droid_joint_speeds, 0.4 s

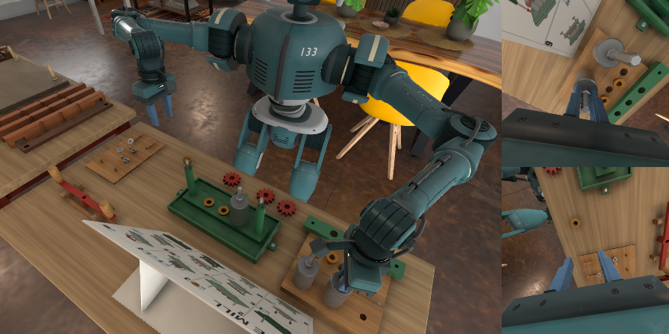R joints 101 78 -88 132 -79 98 -26, 319 -298 988, 0 1 -100, 99 -16 0, 46. L joints 92 44 -92 74 91 -89 -50, 560 297 927, 1 -1 -100, -99 -17 -1, 16. Torso joints 358. Base. Camera 846 181 1475, -66 -24 -72, -38 92 5

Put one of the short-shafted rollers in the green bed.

[0.00, 0.00, 0.00, 0.00, 0.00, 0.00, 0.00, 0.58, 0.02, 0.00, 0.01, 0.00, 0.01, -0.03, 0.00, 1.00, 0.000, 0.000, 0.000, 0.000]
